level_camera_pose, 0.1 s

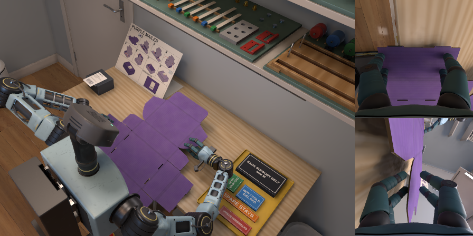R 156 1162 916, -68 18 71, -33 -94 -8, 25, tips 19 -21 131, 19 20 131, -19 20 131, -19 -20 131. L -298 1227 1046, 24 93 27, 64 -36 68, 112, tips 19 66 131, 19 -66 131, -19 -66 131, -19 66 131. Base. Camera 2031, 6 73 68, 100 -8 0
R539790479432518571467406492025t500500500i500500500m500500500r500500500 L425807511524593527564464568112t500500500i500500500m500500500r500500500 B500500500

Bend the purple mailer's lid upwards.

R533791484432517571468406492016t500503500i500494500m500494500r500506500 L426809512525593528564463568112t500498501m500501500r500495502
